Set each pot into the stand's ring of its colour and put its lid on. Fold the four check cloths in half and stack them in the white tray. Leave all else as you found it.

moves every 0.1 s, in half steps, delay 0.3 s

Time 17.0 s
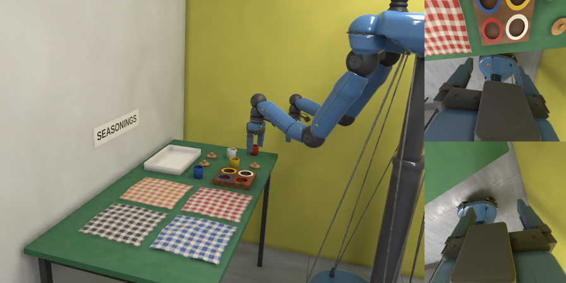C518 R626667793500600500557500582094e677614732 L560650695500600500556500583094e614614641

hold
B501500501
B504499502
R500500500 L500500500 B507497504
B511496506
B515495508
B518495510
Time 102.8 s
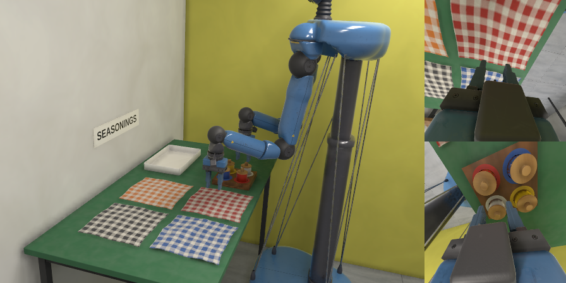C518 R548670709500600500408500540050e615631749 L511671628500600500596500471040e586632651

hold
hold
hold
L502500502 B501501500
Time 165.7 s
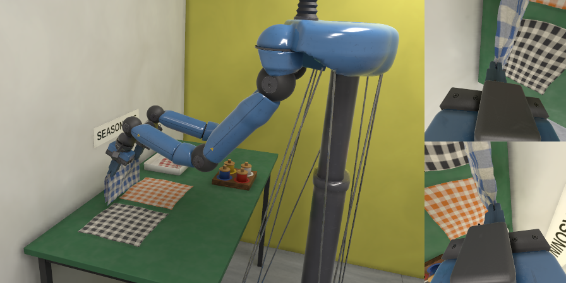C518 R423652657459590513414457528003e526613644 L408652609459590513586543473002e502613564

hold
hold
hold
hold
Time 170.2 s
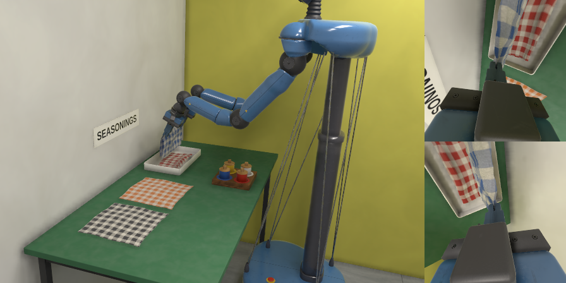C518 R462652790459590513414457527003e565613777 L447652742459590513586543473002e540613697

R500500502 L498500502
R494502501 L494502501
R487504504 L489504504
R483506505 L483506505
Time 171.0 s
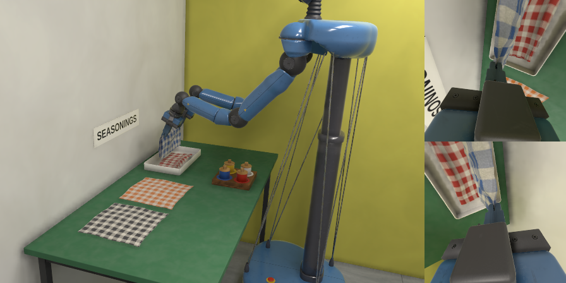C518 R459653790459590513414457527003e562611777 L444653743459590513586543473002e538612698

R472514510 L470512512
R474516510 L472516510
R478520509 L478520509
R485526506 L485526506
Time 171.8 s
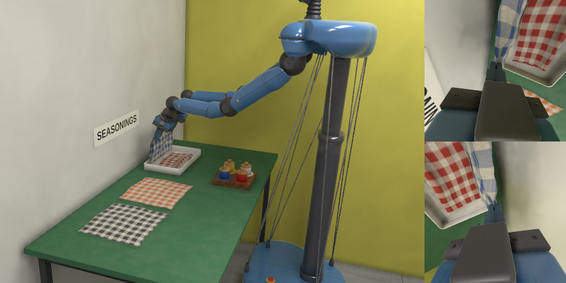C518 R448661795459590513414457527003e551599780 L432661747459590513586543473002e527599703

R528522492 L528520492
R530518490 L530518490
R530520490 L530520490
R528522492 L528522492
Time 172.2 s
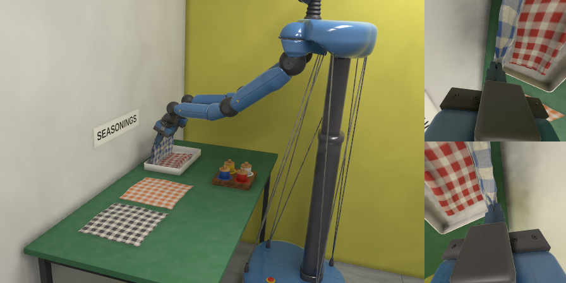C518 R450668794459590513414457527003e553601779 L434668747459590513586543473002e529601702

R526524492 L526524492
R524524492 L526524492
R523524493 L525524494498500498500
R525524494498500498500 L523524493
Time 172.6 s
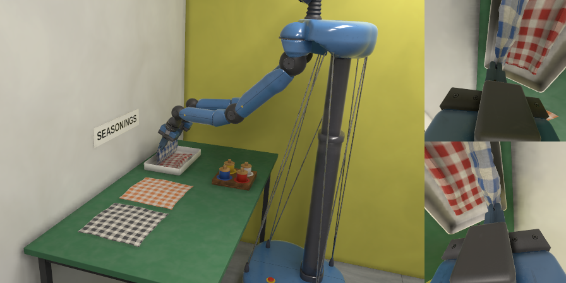C518 R457673792459590513414457527003e561609778 L442673745459590513586543472002e536610699

R526524492 L524526492
R526524492 L526524492
R525524494 L526524492500500498500
R523524493500500498500 L526524492
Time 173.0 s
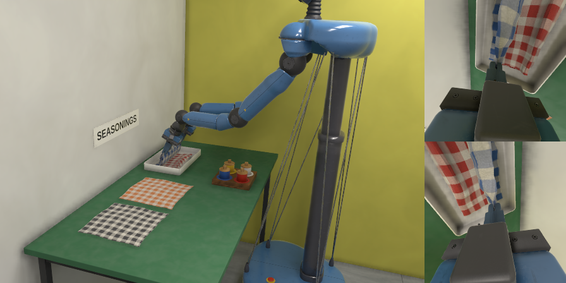C518 R462678791459591513414458528003e564612777 L446678743460591513586542472002e539612698

R524524492 L526524492
R526526492 L523524493
R528524492 L525524494
R526522492 L525522494498500498500
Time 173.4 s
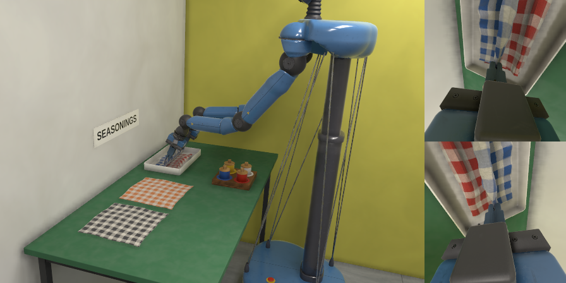C518 R468684789460591513413458528003e570617776 L453684741460591513587542472002e545617695

R523516493 L524518492
R519510495 L519510493
R513508496 L513506496
R507504497 L507502497
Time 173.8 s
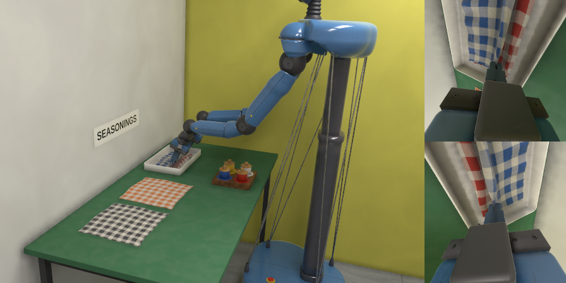C518 R473689788461591513413459528003e574619776 L457689740461591512587541472002e548619694

L504502499
hold
hold
hold
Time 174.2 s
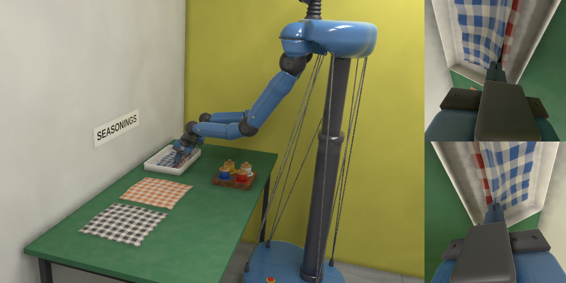C518 R476691787460591513413459528003e577621775 L460691739461591512587541472002e551621693

hold
hold
L500498498
hold
L500500498
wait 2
R502500500500500498521 L500500500500500500521
hold
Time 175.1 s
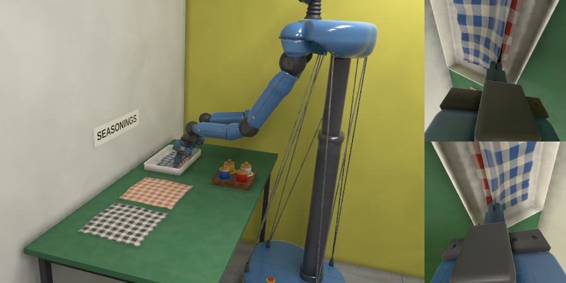C518 R476691787461591513413459528003e577621775 L461691739461591512587540472002e551621692

hold
hold
hold
hold
hold
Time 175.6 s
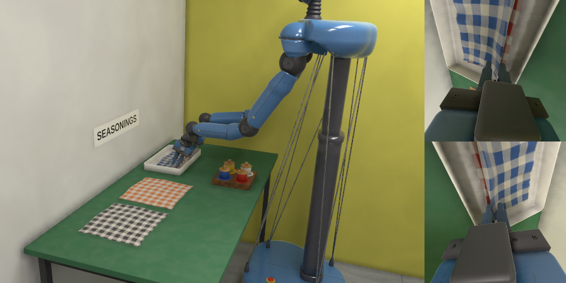C518 R476691787461591513413459528024e577621775 L460691739461591512587540472023e551621692

hold
R502496498 L502494498
R504490499 L504490499
R507482497 L509484497
R511476496498500500503 L512474498502498500503
R515466494498500498500 L515464496500498498500
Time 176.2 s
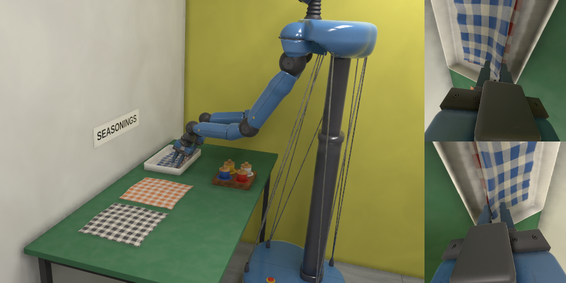C518 R476691787461591513413459528024e577621775 L461690739461591512587540472023e551621692

R517458495497500493507 L517460495499500494507
R513460494496500487500 L513460494496502487500
R509466495493500481503 L507466495493502481503
R507470495493500479500 L503470496493502479500
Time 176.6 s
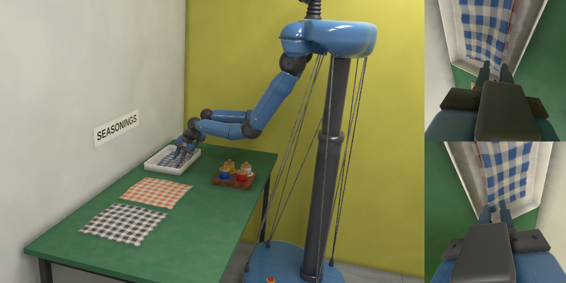C518 R479683785463592511412462528031e580623775 L464683738463592512588539473030e555623690

R505472497493502479503 L505474497493500479503
R505472495493502479500 L505472497493500479500
R507470495493500479503 L505470497493502479503
R507472495493500481500 L505472495493502479500
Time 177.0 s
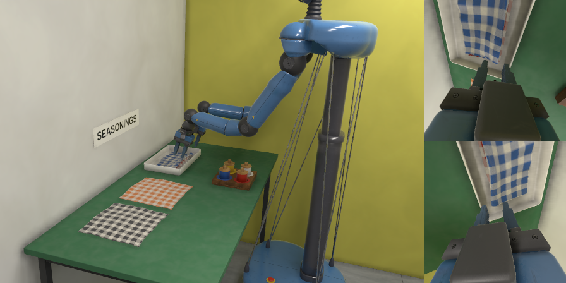C518 R481677785476597507408475530037e576621775 L465677737476597508592526470036e550621692

R507476497493502481500 L505476497493500481500
R505480497494502485500 L503480496494500485500
R502484498496500489500 L500484498496502489500
R502490498497500491500 L502490498497502493500
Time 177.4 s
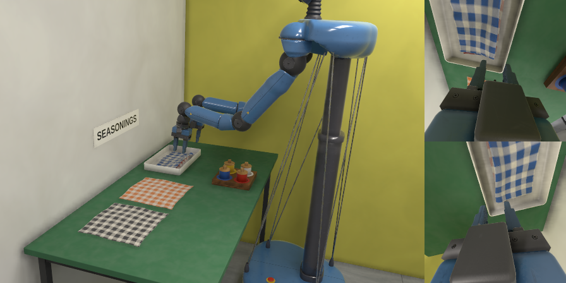C518 R482670783493600502405493532040e566614777 L466670736493600503595507469039e541614696

R502492498499500496503 L502492498499500496503
R502496498500500498500
hold
R500500500
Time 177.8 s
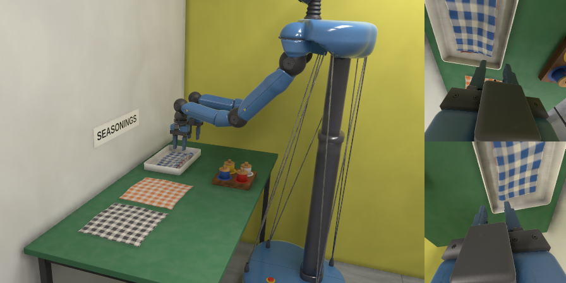C518 R483668783499600499405499532040e563611777 L467668736499600500595501468039e538611698

hold
hold
hold
B500503500
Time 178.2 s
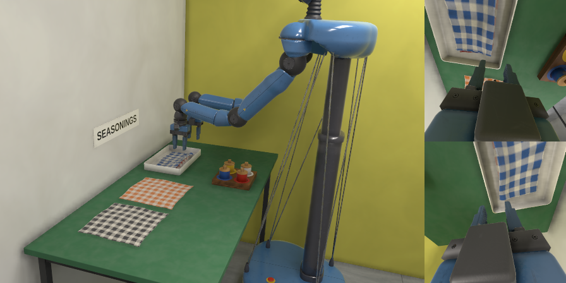C518 R483668783500600500405500532043e563611777 L467668735499600500595501468042e538611698

B500508500
B500517500
B500526500
B499534500
B499541500
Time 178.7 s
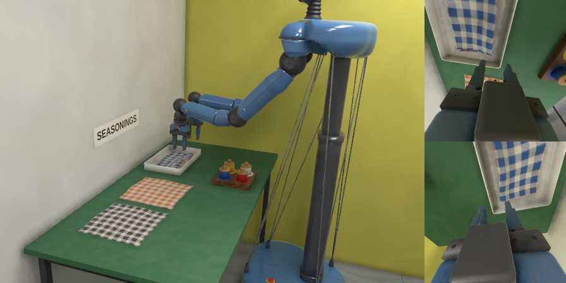C518 R482668781500600499405500532043e562611776 L466667734499600500595501468042e537611696

B499547499
B500552499
B500555499
B499558500
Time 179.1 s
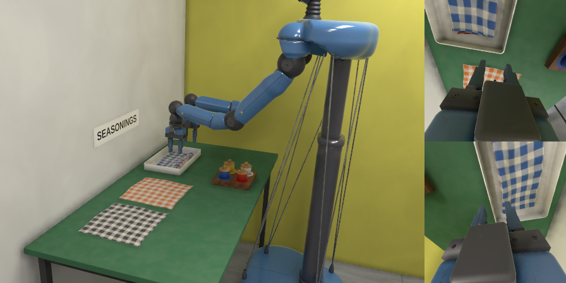C518 R477668766500600500405500532043e558611762 L462667718499600500595501468042e533611683

B499559500
B499560500
B500560499
B500558499
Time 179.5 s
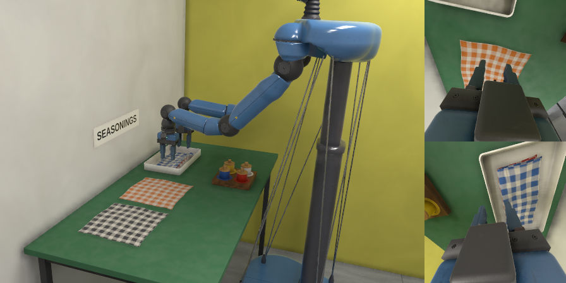C518 R470668742500600500405500532043e551611739 L454668694499600500595501468042e526611659

B499554499
B499549500
B500544500
B500537500
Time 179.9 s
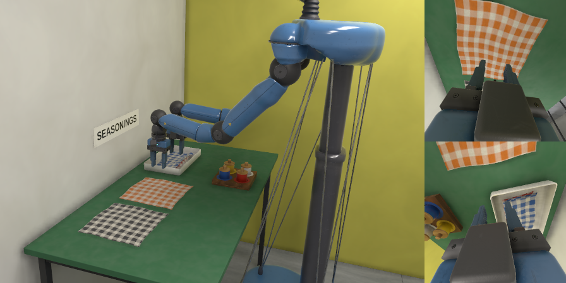C518 R462668713500600500405500532043e542611708 L446668666500600501595501468042e517611628

B499530499
B499522500
B500514500
hold
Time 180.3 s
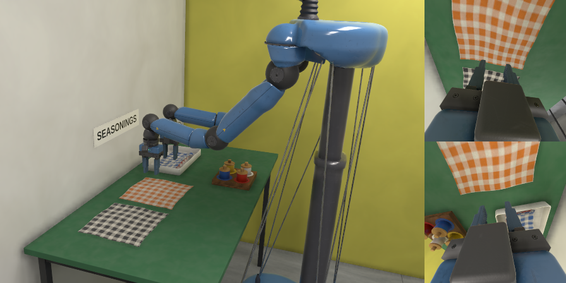C518 R457667697500600500405500532043e537611691 L441668650500600501595501468042e512611612

hold
hold
hold
hold
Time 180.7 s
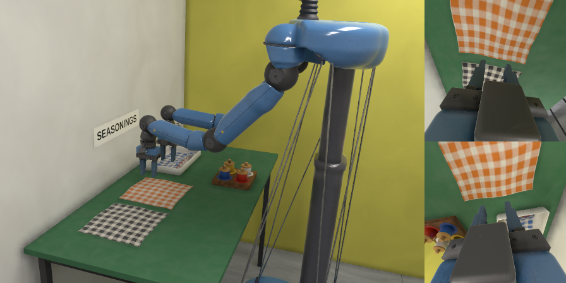C518 R456667694500600500405500532043e536611688 L440668646500600501595501468042e511611608

hold
B500500500
R500508500e500510500 L500508500e500510500
R502524502e500524500 L502524502e500524500
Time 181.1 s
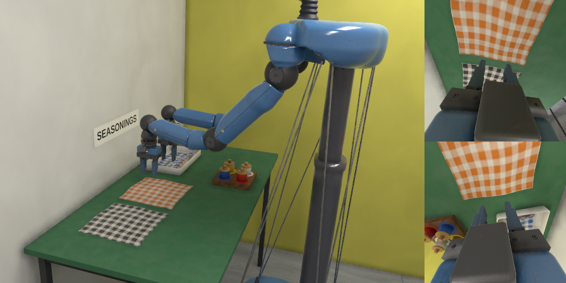C518 R456668694500600500405500532043e536611688 L440667647499600500595501467042e511611609

R502540502e500536500 L502538502e500536500
R500548500e500540500 L500548500e500540500
R498546500e500540500 L498546500e500540500
R498540500e500540500 L500542500e500540500
